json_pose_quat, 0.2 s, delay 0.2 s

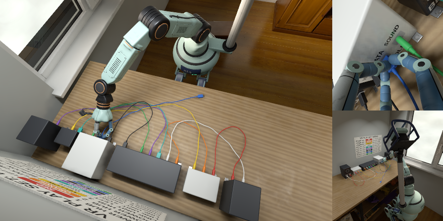R 682 -306 829, 77 1 -64, -64 -1 -77, 4, tips 0 -2 139, 14 3 144, -14 3 144. Base. Camera 796 126 1649, -38 -18 -91, -31 95 -6
{"arm": {"position": [0.682, -0.306, 0.829], "rotation": [0.302, -0.646, 0.634, -0.299], "gripper": 0.004, "thumb": [0.000, -0.002, 0.139], "index": [0.014, 0.003, 0.144], "middle": [-0.014, 0.003, 0.144]}, "base": [0.000, 0.000, 0.000]}

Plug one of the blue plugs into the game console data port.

{"arm": {"position": [0.686, -0.306, 0.828], "rotation": [0.303, -0.645, 0.634, -0.299], "gripper": 0.000, "thumb": [0.000, -0.002, 0.140], "index": [0.002, 0.000, 0.139], "middle": [-0.003, 0.000, 0.139]}}
